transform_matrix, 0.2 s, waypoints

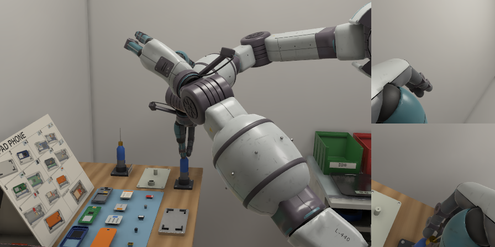R 634 -277 129, 0 -1 -100, -12 -99 1, 6, tips 21 44 153, 35 71 155, 9 70 155. L 632 106 517, 16 -99 0, -89 -14 -43, 119, tips 21 14 152, 30 -130 154, 6 -130 154. Base. Camera 423 1155 630, 14 -95 -27, -99 -15 2
right matrix: 0.993 -0.118 0.002 0.634 -0.118 -0.993 -0.007 -0.277 0.003 0.007 -1.000 0.129; gripper: 0.006; thumb: 0.021 0.044 0.153; index: 0.035 0.071 0.155; middle: 0.009 0.070 0.155
left matrix: -0.422 -0.893 0.158 0.632 -0.065 -0.144 -0.987 0.106 0.904 -0.427 0.003 0.517; gripper: 0.119; thumb: 0.021 0.014 0.152; index: 0.030 -0.130 0.154; middle: 0.006 -0.130 0.154
base: 0.000 0.000 0.000

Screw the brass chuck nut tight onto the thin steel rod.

right matrix: 0.994 -0.111 -0.002 0.635 -0.111 -0.994 -0.005 -0.276 -0.001 0.005 -1.000 0.129; thumb: 0.021 0.043 0.153; index: 0.035 0.072 0.155; middle: 0.009 0.069 0.154
left matrix: -0.421 -0.893 0.158 0.633 -0.065 -0.144 -0.987 0.106 0.905 -0.426 0.003 0.516
